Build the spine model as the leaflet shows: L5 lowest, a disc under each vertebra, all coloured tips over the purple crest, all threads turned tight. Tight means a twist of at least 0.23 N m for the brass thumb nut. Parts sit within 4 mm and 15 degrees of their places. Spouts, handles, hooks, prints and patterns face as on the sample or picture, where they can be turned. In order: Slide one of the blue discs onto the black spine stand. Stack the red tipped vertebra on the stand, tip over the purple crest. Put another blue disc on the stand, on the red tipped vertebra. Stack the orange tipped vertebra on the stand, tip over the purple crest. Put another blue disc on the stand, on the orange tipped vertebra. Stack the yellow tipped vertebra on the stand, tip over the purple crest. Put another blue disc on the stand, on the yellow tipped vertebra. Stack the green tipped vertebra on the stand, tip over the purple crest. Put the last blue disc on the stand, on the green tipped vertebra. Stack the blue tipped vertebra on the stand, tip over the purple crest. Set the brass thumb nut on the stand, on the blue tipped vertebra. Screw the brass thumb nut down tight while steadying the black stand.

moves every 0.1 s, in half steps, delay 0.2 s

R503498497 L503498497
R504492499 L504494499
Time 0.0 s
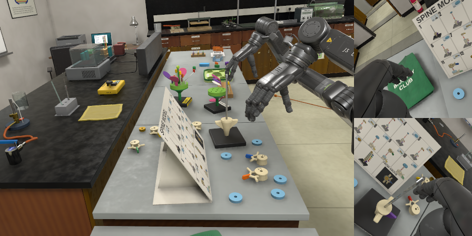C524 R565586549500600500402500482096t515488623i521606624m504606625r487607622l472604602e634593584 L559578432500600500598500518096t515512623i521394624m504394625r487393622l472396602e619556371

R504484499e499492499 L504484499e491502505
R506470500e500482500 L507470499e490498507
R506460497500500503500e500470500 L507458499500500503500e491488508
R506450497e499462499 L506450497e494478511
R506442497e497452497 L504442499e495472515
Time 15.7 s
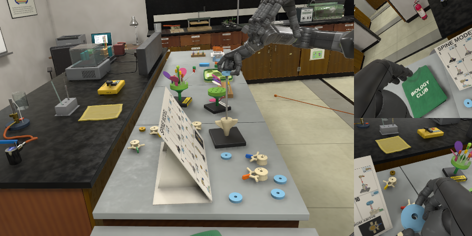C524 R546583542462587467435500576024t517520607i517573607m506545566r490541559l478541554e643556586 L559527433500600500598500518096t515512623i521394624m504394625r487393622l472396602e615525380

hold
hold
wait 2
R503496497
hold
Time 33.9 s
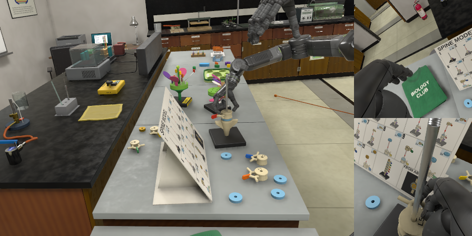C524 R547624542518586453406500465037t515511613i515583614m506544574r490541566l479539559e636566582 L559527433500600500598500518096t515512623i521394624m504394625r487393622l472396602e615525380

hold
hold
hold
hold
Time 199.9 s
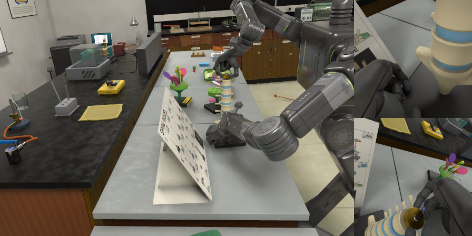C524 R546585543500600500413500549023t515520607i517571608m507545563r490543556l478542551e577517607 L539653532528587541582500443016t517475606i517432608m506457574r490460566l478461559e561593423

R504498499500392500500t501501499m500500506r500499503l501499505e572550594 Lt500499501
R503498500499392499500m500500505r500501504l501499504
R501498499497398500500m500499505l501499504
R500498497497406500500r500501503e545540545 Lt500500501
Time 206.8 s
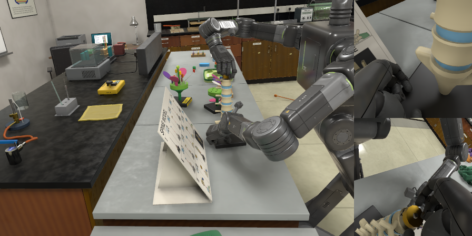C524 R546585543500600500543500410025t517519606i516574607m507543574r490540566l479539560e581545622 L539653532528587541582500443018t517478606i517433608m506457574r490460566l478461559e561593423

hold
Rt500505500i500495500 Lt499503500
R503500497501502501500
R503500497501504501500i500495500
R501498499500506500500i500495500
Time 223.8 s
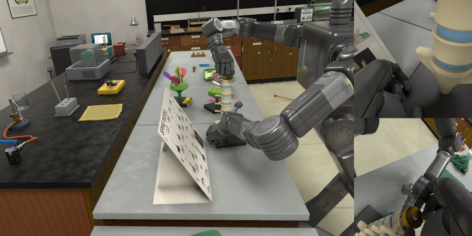C524 R546586543500600500520500402018t517523606i517567607m506544573r490540565l479539559e585545626 L539653532529587541582500443015t518474607i517432608m506457574r490460566l478461559e561593423

R501498501499598501500t501511497i502488496m500500497r500500497l501501497e553462527
R500498500499592501500m500500497
R500498497500590500500m500500497r500500497l500500498 Lt498502501
R500498497500590500500m500500497r500501497l500500498
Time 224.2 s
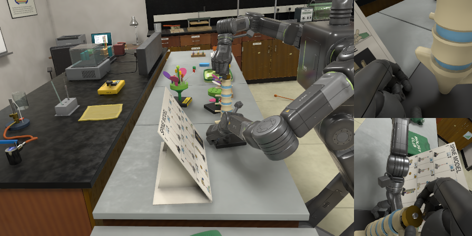C524 R546585544500600500453500412016t516524606i517567608m507544569r490540561l479540555e595538632 L539653532529587541582500443015t517474606i517432608m506457574r490460566l478461559e561593423

R500500497500590500500e489460483
R500500497500590500500m500500497r500501497l500501498
R499500496500594500500e455450455 Lt499502501
R499500496500602500500
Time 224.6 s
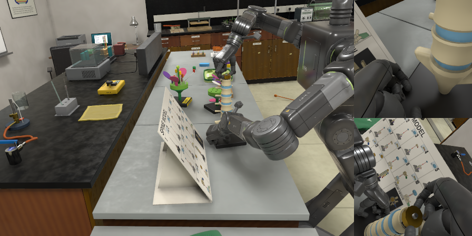C524 R546585544500600500410500456016t516524607i517567608m507544565r490541558l479540553e594531629 L539653532529587541582500443015t517474606i517431608m506457574r490460566l478461559e561593423

R497500497501610499500m500501498r500501499l500501499 Lt499503501
R496500496501614499500e422448395
R496500496501616499500
R496500496503600500500r499501499
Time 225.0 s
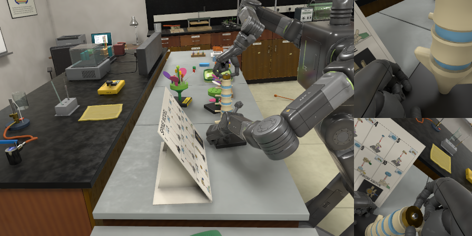C524 R546585544500600499404501528017t515524607i517567608m507545563r490542556l478541551e581521614 L539653532528587541582500443015t517474606i517431608m506457574r490460566l478461559e561593423

R496500496503578500500e462476424 Li499501500
R496500496501550499500
hold
R496500498501506499500
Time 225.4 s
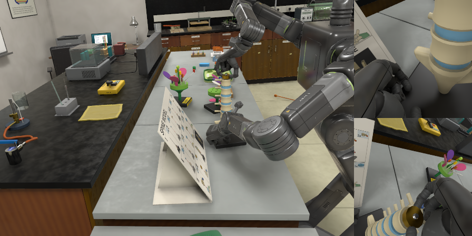C524 R546585544499600499433500574017t514524607i517567608m507545562r489543556l478541551e573516599 L539653532528587541582500443015t517474606i517431608m506457574r490460566l478461559e561593423

Li500501500
Rt505511496 Lt500503501
Rt503507498i501492497
Rt501502499i501498499
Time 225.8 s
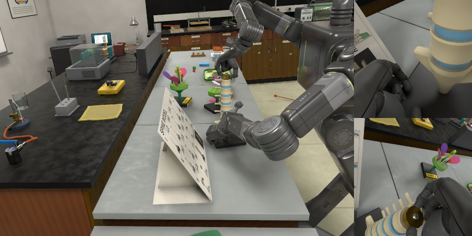C524 R546585544499600500435500576017t514524607i517567608m507545562r489543556l478541551e573516599 L539653532528587541582500443015t517474606i517432608m506457574r490460566l478461559e561593423

R494500497500496497500t500499500i500501500
R494500497500488497500t500498500i500501500
R496500498501472499500t500497500i500502500e511498517
R500500500501446499500t500497500i500502500
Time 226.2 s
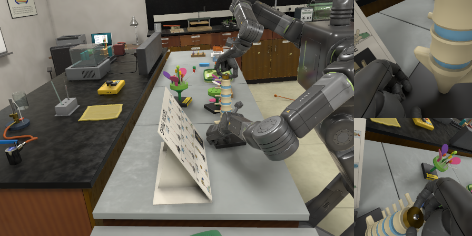C524 R546585543499600500433500574019t514523607i517568608m507545562r489543556l478541551e573516599 L539653532528587541582500443015t517475606i517432608m506457574r490460566l478461559e561593423

R501498501500420500500t500495500i499506500m500499503r500499502l500500502
R504498502499404499500t500496499m500499507r501497503l500499504e555532591 Lt499501500
R504498502499394499500t501497499m500498507r500498506l500499503
R504498502500392500500t502501499i500501499m500500506r500499504l501498505e573546593
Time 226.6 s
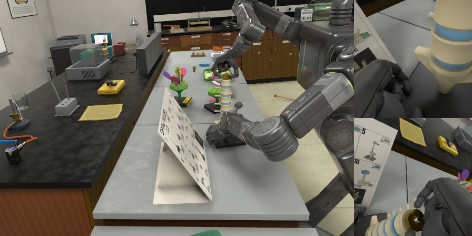C524 R545586543500600500406500533026t514517607i516574608m507544566r490541558l478541553e580519611 L539653532529587541582500443015t517475606i517433607m506457574r490460566l478461559e561593423

R503498500500394500500t502502500m500500505l501500503 Li499499501
R501498499499400501500r500500502l501500502
R500498497499404501500r500500502l500500502
R501498499499410501500m500500501r500500502
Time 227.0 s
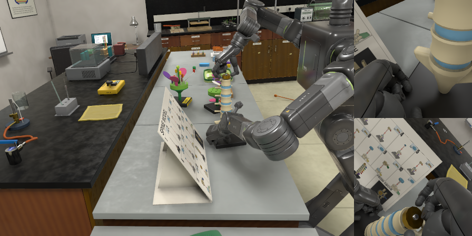C524 R546586543501600500408501461025t516519606i516574607m507543573r490540562l478540557e593528628 L539653532528587541582500443016t517475606i517433607m506457574r490460566l478461559e561593423

R500498497500412500500r500500502
R502498496500412500500r500500502e490540504 Lt498501500
R502498496500408500500l501499501e473558498
R503498497500402500500 Li499498501
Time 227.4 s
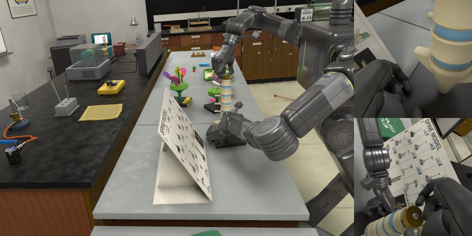C524 R546585543500600501455501411025t516519607i516574607m507543574r490540565l478540559e596536632 L539653532528587541582500443016t517475606i517433607m506457574r490460566l478461559e561594423

R503500497500396500500
R504498496497398500500
R503498494497414500500
R503498497500438500500 Li499498502
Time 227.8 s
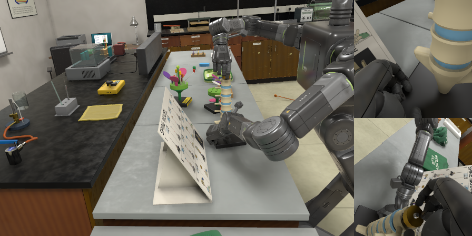C524 R546586543500600499523499403025t516519607i516574607m507543574r490540566l479539560e586545627 L539653532528587541582500443016t517475605i517433607m506457574r490460566l478461559e561594423

R503498497501466501500
Lt499502501
hold
hold
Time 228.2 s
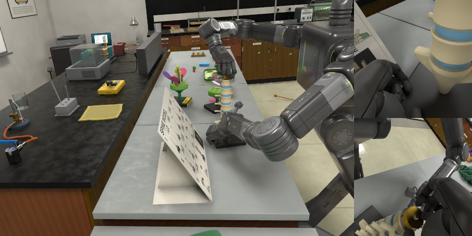C524 R546585543500600500543500410025t516519607i516574607m507543574r490540566l479539560e580547622 L539653532528587541582500443016t516476605i517432608m506457574r490460566l478461559e561594423

R500500500500502500500t500503500i500497500 Li499497501
R500500500t501504500i501495501
R500500500500502500500e501494501
R501500499500502500500t500502500i500495500
R501498499500506500500i500495500
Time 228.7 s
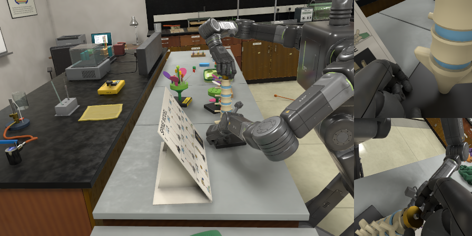C524 R546586543500600500542500409020t517522607i517571608m507543574r490540566l479539560e580546622 L539653532528587541582500443016t516476606i517432608m506457574r490460566l478461559e561593423

R503500500501512499500t500503500i500499500 Lt500502500
R501498501500530500500t501503500
R500498500500552500500t501503499i501495498
R500498500501580501500t501511496i502486494m500500498r500501498l500501498e552484539 Lt500502501
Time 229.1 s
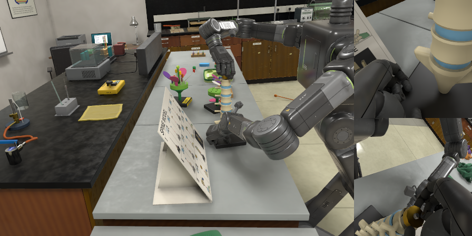C524 R546586543500600500533500406016t517524607i517569608m507543574r490540566l479539560e582546624 L539653532528587541582500443017t517477605i517432608m506457574r490460566l478461559e562593423

R500498500501598501500t502519492i504479489m500500497r500500497l501500497e561468539
R501498501499602501500t502521490i505478487m500500497r500500497l501500497
R501498501499594501500t502522490i505477487m500500497r500500497l501500497e543464520
R501498499500590500500m500500497r500500497 Lt500503501
